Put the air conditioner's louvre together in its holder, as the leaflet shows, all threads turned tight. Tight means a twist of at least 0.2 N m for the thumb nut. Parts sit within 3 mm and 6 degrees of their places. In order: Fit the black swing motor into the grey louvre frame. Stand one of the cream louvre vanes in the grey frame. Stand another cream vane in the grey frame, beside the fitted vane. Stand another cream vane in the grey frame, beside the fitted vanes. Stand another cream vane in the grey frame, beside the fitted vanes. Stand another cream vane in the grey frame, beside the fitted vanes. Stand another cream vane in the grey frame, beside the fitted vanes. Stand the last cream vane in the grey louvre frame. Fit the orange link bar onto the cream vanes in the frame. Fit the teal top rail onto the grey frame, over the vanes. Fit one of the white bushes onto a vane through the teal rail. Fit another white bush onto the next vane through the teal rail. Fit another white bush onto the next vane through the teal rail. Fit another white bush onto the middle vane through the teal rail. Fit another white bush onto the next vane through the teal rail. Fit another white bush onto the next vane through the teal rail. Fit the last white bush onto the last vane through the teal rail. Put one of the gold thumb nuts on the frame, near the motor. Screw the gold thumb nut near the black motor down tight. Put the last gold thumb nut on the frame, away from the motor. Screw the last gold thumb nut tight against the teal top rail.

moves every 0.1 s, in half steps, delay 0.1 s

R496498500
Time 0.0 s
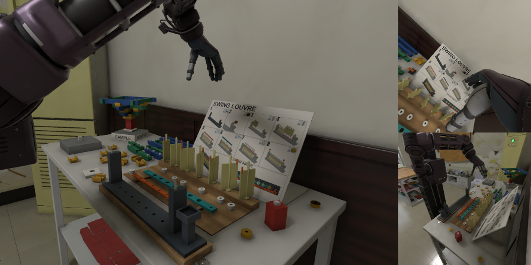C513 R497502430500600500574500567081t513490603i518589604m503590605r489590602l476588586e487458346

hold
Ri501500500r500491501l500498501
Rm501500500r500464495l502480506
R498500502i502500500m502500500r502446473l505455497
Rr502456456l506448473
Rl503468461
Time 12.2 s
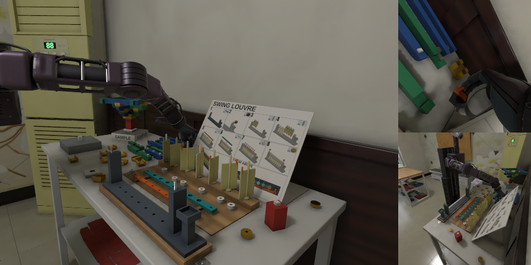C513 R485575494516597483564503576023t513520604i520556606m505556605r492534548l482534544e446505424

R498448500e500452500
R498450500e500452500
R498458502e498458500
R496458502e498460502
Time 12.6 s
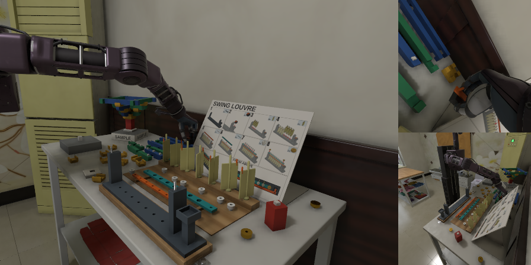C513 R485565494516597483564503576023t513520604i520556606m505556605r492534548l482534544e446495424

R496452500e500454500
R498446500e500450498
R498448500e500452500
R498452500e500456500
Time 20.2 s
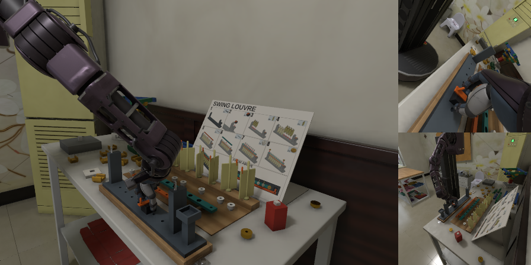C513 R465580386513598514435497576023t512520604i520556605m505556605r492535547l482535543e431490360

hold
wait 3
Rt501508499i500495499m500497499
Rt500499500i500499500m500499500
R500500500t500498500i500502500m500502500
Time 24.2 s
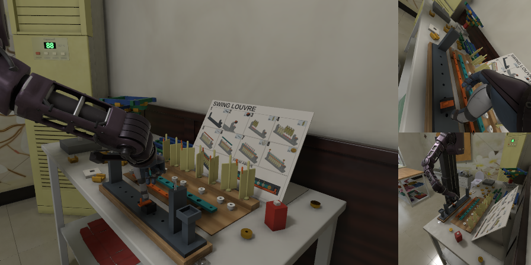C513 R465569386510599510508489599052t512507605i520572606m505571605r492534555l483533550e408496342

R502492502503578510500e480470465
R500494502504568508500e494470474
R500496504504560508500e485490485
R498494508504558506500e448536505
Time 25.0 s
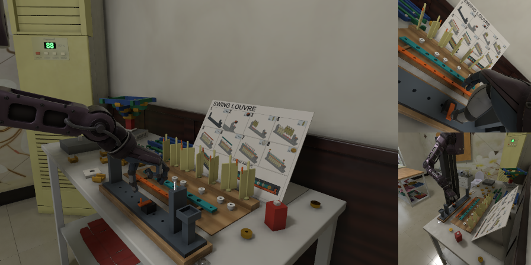C513 R465566387506600507585492551052t512507605i520572606m505571605r492534555l483533550e390501339

R502494502498594508500
R500494504498598508500e458574644
R500494504498598508500
R502494504498596508500
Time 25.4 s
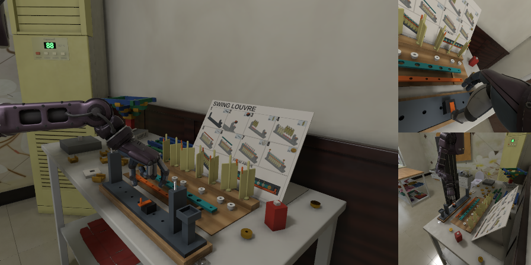C513 R465565386503600504600497491052t512507605i520572606m505571605r492534555l483533550e376518363

R502494504496592508500e520524631
R502498506496586506500
R502504506496564504500
R502510506496540502500
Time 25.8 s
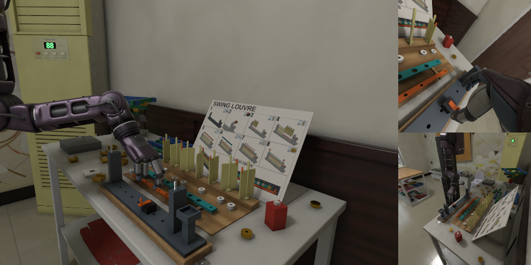C513 R465564386501600502576500435052t512507605i520572606m505571605r492534555l483533550e378524388

R500510502498520502500
R500508502
hold
R500502502
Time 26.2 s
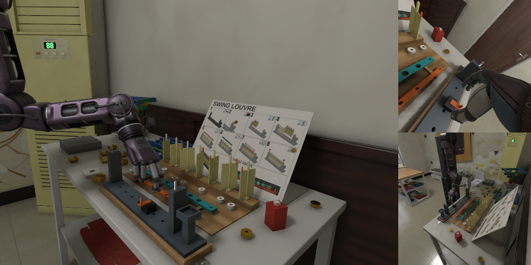C513 R465566387500600501567500426052t512507605i520572606m505571605r492534555l483533550e381524395

hold
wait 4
R496518498498496500500t500505500i500496500m500495500
R496536494498492500500
R496552494i500496500m500495500
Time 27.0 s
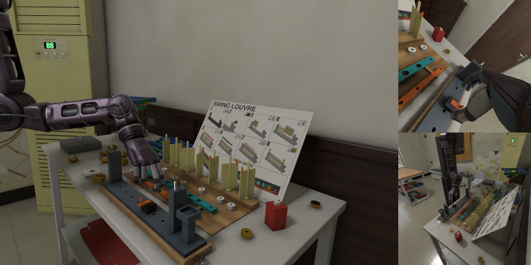C513 R465567386500600500568500427051t512507605i520571606m505571605r492534555l483533550e381524395

R498554498500496500500t500504500i500495500m500495500
R498546502t500504500i500495500m500495500
R498530502t500504500i500495500m500495500
Rt500504500i500494500m500495500
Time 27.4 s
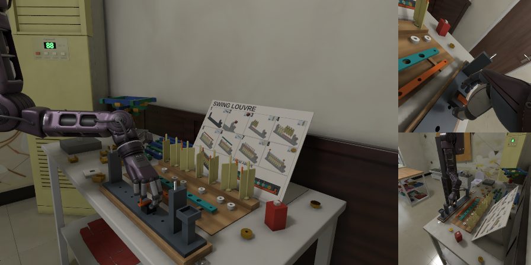C513 R465578385500600500570500429039t512513605i520565606m505564605r492534555l483533550e381524394

Rt500504500i500494500m500495500
R500500502t500504500i500494500m500495500
Rt500505500i500494500m500495500
Rt500505500i500494500m500495500
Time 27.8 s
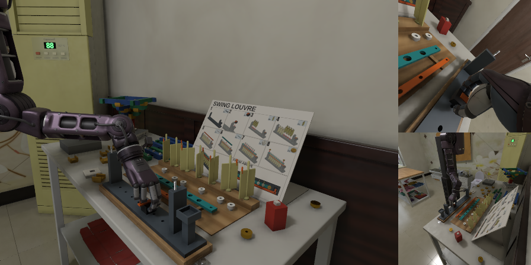C513 R464579386500600500570500429028t512518605i520558606m505558605r492534555l483533550e381524394

Rt500502500i500498500m500499500
Rt501508498i499496498m500498498r500500499
Rt501514497i499494498m500495498r500500497l500500498
R498494502t502517495i499492497m500493497
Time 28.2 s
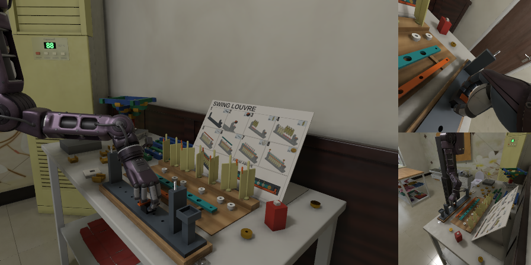C513 R465579386500600500570500429024t512519605i520556606m505556605r492534555l483533550e381524394

R500486500t502515496l500500498
R502470498t502516496i499491498m500492498r500500498l500500498
R508450492r500500498
R517424481r500500498l500500498e515498483
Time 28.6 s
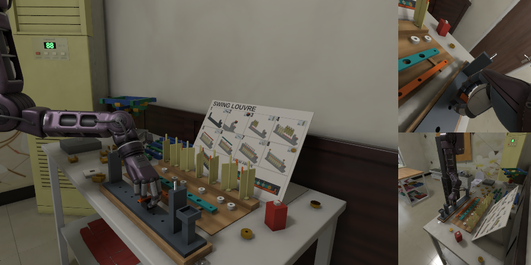C513 R465576385500600500570500429023t513520604i520556605m506555605r492534552l482533547e381524394

R528402472500502500500e529498478
R536390464r500500498l500501498e542496496
R542388460e557490551
R551400451500502500500e578480579
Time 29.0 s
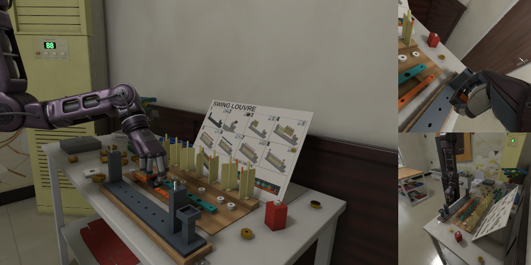C513 R471557379500600500570500428023t513520604i520555606m506555606r492534550l482534545e385524391

R558420439m499492497r500501498l500501498e594470570
R570458426498504500500e600466532
R575500420e591468491
R560546435e556480463
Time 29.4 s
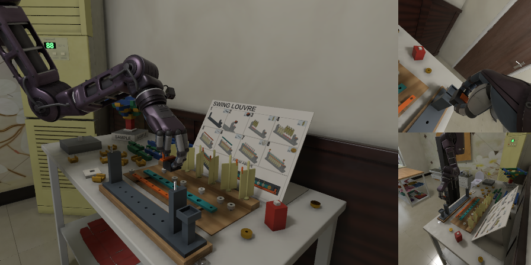C513 R483544367500600500569500427023t513520604i520555606m505555606r492535547l482535543e402519403

R539572458r499501500e525492453
R519570479e508498464
R507550490e503500480
R502528498e501500490
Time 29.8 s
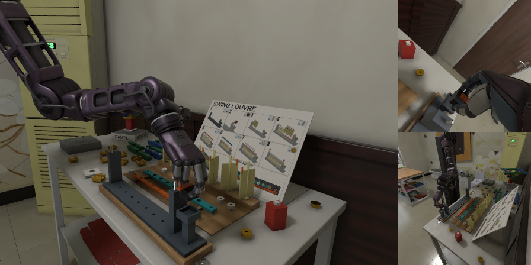C513 R491556358500600500568500427023t513520604i520555606m505555606r491535547l482535543e410516396

R500514500
hold
R498502502500502500500
hold
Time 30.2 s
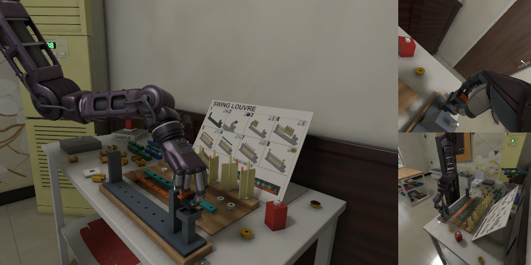C513 R491559358500600500568500427023t513520604i520555606m505555606r491535547l482535543e410516395

hold
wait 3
R496500500500498500500t502521493i498488496m500490495
R494500498500496500500t502523493m500489495r500501499
R494502496
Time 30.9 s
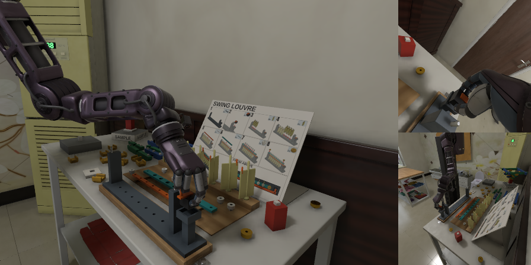C513 R491559358500600500568500427023t513520604i520555606m505555605r491535547l482535543e410516395

R496506498500498500500
R498510500
R498512500
R500510500
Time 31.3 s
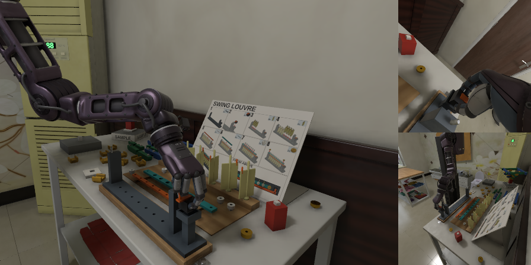C513 R491561358500600500569500428023t512520604i520555605m506555605r491536547l482535542e409516394

R498510500
R498512502
R498512502
R498516502
